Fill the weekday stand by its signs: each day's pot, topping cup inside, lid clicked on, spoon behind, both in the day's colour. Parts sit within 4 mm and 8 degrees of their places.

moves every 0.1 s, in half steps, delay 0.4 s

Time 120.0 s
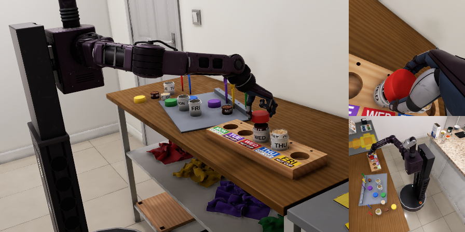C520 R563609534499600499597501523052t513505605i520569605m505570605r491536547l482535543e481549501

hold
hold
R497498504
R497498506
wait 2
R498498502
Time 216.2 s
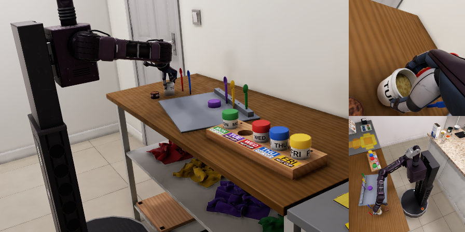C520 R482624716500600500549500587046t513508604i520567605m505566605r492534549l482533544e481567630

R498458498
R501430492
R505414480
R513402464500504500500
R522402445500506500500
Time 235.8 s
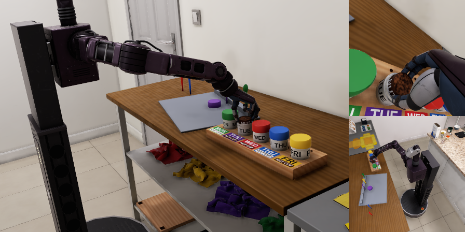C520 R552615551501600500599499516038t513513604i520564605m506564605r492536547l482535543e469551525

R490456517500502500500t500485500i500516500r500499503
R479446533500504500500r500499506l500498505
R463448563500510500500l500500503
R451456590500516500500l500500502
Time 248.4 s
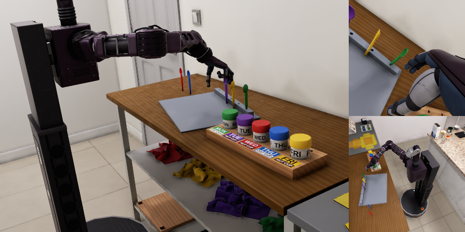C520 R535597609500600500597500526069t513498605i520580605m506580605r492534556l482533550e485541543

R463500620500478500500e531488593
R463500618502478500500e525492594
R461498618502478500500
R463498618500480500500
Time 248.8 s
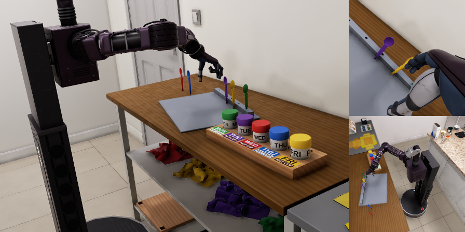C520 R527596632500600500592500539069t513498605i520580605m506580605r492534556l482533550e493539560

R463498618500480500500
R463500620500480500500
R461498620502482498500
R461498620502482498500
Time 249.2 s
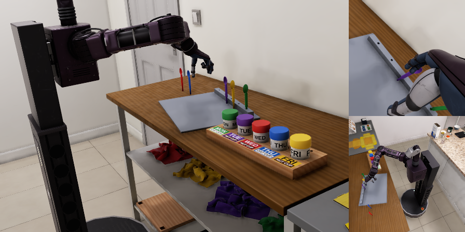C520 R520597655500600500585500552069t513498605i520580605m506580605r492534556l482533550e497538579

R461500618500484500500
R463500618500484500500
R463500618500484498500
R463504618502486498500
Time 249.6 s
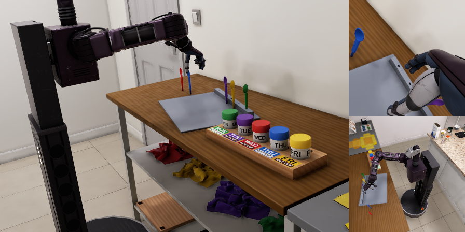C520 R513597679500600500578500563069t513498605i520580605m506580605r492534556l482533550e496539600

R463504616502488498500
R465506606502490498500e442532599
R471508591500492498500e440542584
R479516564
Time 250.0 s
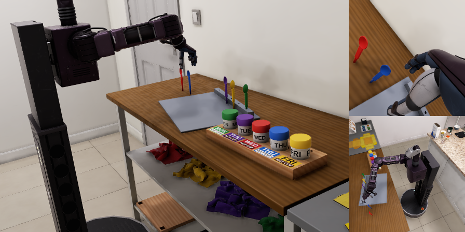C520 R506597702500600499570501571069t513498605i520580605m506580605r492534556l482533550e489542621

R489520537
R496514514e484520516
hold
hold
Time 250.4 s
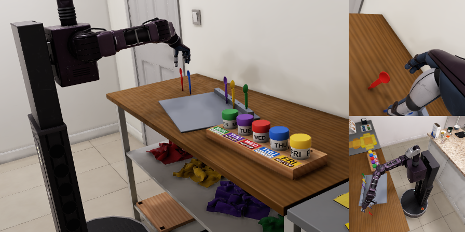C520 R500599722500600499565501576069t513498605i520580605m506580605r492534556l482533550e477549638

hold
hold
hold
hold
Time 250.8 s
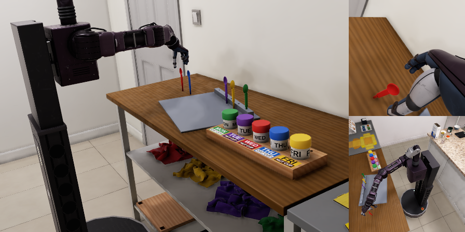C520 R499601725500600500565500576069t513498605i520580605m506580605r492534556l482533550e475551640

R498498498
hold
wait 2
R498510500t500504500i500494500m500494500
R496520501
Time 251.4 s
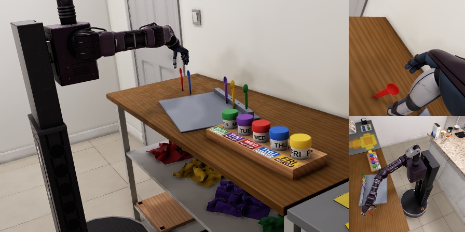C520 R499601725500600500565500576069t513498605i520580605m506580605r492534556l482533550e475551640

R495526503t500504500i500494500m500495500
R496524501t500504500i500494500m500495500
R498522502t500504500i500494500m500495500
R498522500t500504500i500494500m500495500
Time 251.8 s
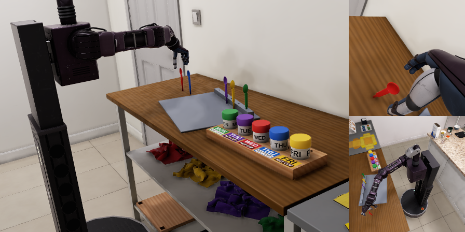C520 R499603725500600500565500576062t513501605i520576605m506576605r492534556l482533550e475552640

R498520500t500504500i500495500m500495500
R498518500t500504500i500495500m500495500
R498518500t500504500i500495500m500495500
R498518500t500504500i500495500m500495500
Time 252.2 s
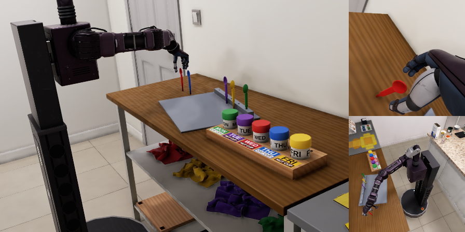C520 R499608726500600500565500576051t513506605i520569605m505570605r492534556l482533550e474555641

R498516498t500504500i500496500m500495500
R498514500t500504500i500496500m500495500
R498512500t500505500i500496500m500495500
R498512500t500505500i500496500m500495500
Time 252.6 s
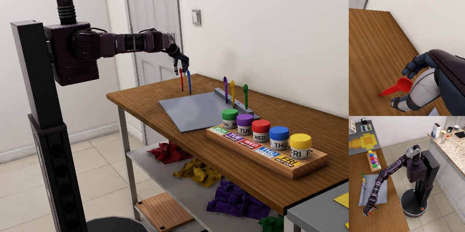C520 R499612726500600500565500576040t513510605i520562605m505564605r492534556l482533550e473557642

R498510500t500505500i500496500m500495500
R498510500t500505500i500496500m500495500
Rt500505500i500496500m500495500
Rt500505500i500496500m500495500
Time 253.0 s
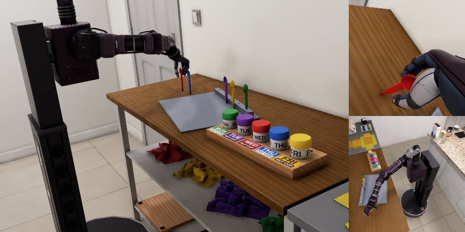C520 R499614726500600500565500576029t513516605i520557605m505558605r492534556l482533550e472559642

Rt500506500i500496500m500495500
Rt500506500i500495500m500495500
Rt500506500i500495500m500495500
Rt500506500i500495500m500495500
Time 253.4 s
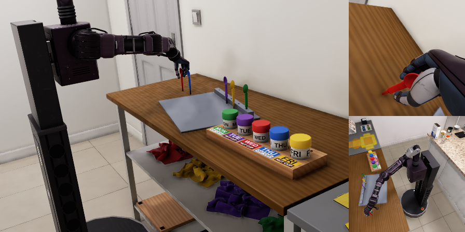C520 R499616726500600500565500576018t513521605i520553605m505551605r492534556l482533550e472560642

Rt500506500i500495500m500495500
Rt500506500i500495500
Rt500504498i500499499m500499499r500500499l500500499
Rt500504498r500500498l500500498
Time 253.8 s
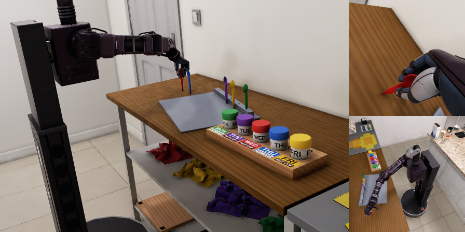C520 R499616726500600500565500576005t513528605i520547605m505545605r492534556l482533550e472560642

Rm499498498
Rr500500498
hold
hold
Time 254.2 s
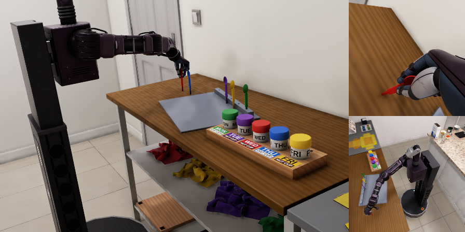C520 R499616726500600500565500576002t513530605i520545605m506544605r492534555l482533549e472560642

hold
R498480498
R498460498
R499432496e518470488
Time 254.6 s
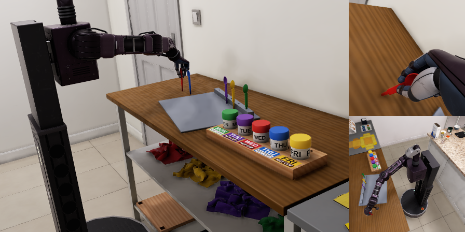C520 R499616726500600500565500576001t513531604i520546605m505544605r492534553l482533548e472560642

R499414492
R501396482500502500500
R502388470
R507390450500504500500
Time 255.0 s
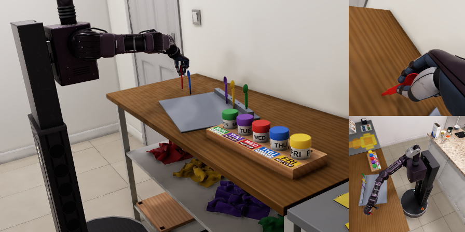C520 R499609725500600500565500576001t513531604i520546605m505544605r492534553l482533548e474556641

R512402431500508502500
R517426411500512502500e550446420
R521452396500516502500e548446406
R525476384500518500500e543446397
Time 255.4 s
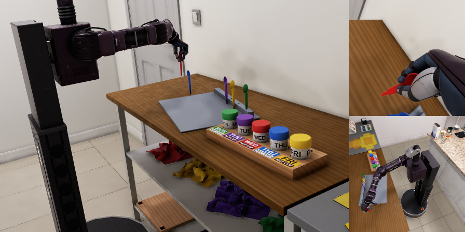C520 R500588720501600500566500575001t513531604i520546605m505544605r492534553l482533548e481545634

R525490382498520500500e531446397
R527498381498522502500e523452398
R529500381498524502500e516464399
R531502381500526502500e510468402
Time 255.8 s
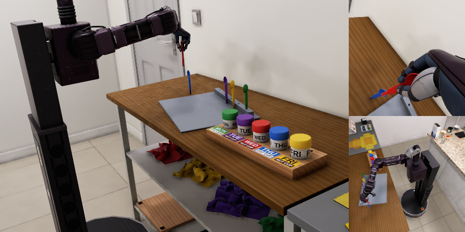C520 R504577701500600501573499568001t513531604i520546605m505544605r492534553l482533548e490534616

R531502381498528502500e504472404
R533500383498528500500e497472407
R532500385498530500500e491474408
R534500388500530500500e488484411
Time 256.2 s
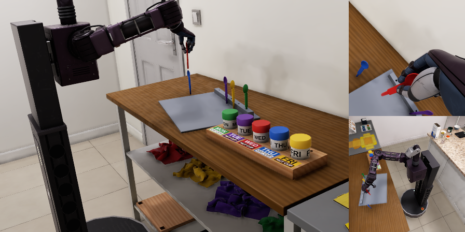C520 R510577678500600501583500556001t513531604i520546605m505544605r492534553l482533548e494526596

R536500386500530502500
R538500386498530502500
R540500387498530500500t498502499m500499499r500501499l500500499e479496420
R540500389498532500500e474496424
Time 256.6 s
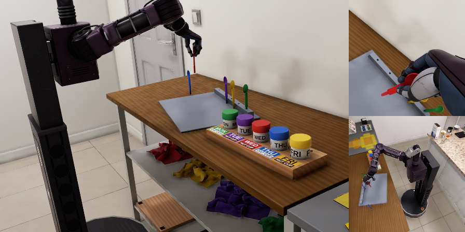C520 R517577655500600501592500538001t513531604i520546605m505544605r492534553l482533548e493521578

R540498391500532500500e474506426
R542500389500532500500e476520430
R546498389498532500500e475522434
R546498391498530500500e474522440
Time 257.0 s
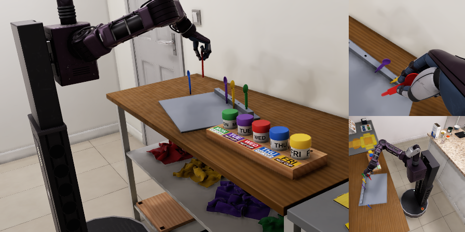C520 R526577632500600501598500518002t512531604i520546605m505544605r492534552l482533547e489521561

R548498392498530500500e475522446
R548500392498528500500e476524452
R550500392498528500500e478522458
R551500394500528500500
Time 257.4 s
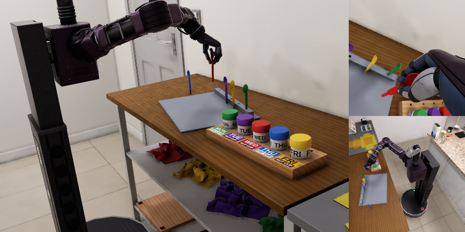C520 R535577610499600501600501496002t512531604i520546605m505545605r492535552l482533547e484525548

R551500394500528498500
R553504394498526498500
R553508396498524500500
R557514397498522500500t500502500i499499500
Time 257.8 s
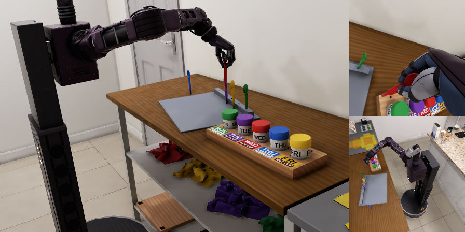C520 R545577588499600501597501477002t512531604i520546605m505545605r492535552l482533547e480530540

R556520401500520500500
R556528401500518498500
R556538405498516498500
R553556415498514498500
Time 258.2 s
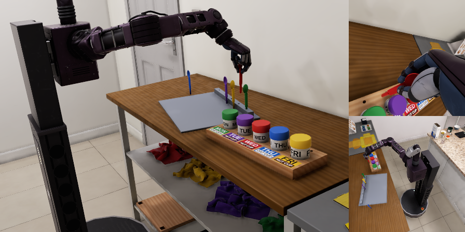C520 R557579567499600501592501461002t512530604i520545605m505545605r492535552l482533547e479533537

R547570428498510498500
R534580446498506498500
R521580467
R510566487
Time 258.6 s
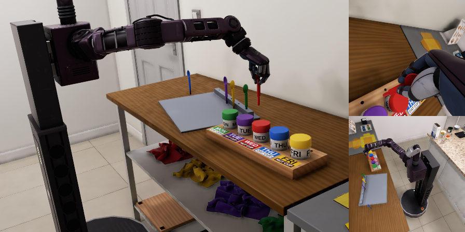C520 R568587548499600501587501451002t512530605i519545605m505545605r492535552l482533547e482536540

R502550498
R497528504
R496512501
hold
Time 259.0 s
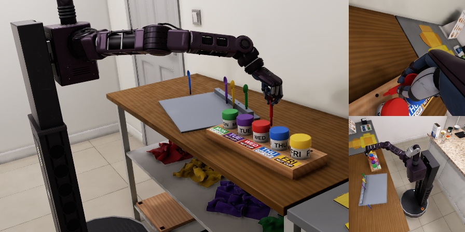C520 R573602539500600501586501449002t512530605i519545605m505545605r492535552l482533547e487544546

hold
R498498502
hold
R497498504502500500500
